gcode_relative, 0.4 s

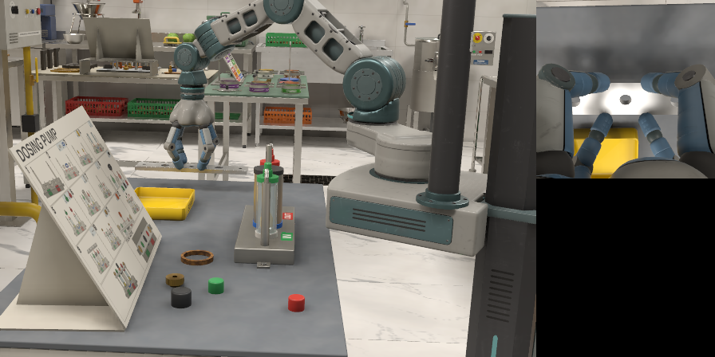R 651 -69 74, 0 0 -100, -95 30 0, 57, tips 0 -38 155, 37 0 156, 0 38 156, -38 0 156. Base. Camera -407 1343 463, 49 -84 -24, -86 -51 3

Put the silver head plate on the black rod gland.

G91 G1 X-6.7 Y3.8 Z81.5 A0.0 B-0.1 C-1.3 S41.1
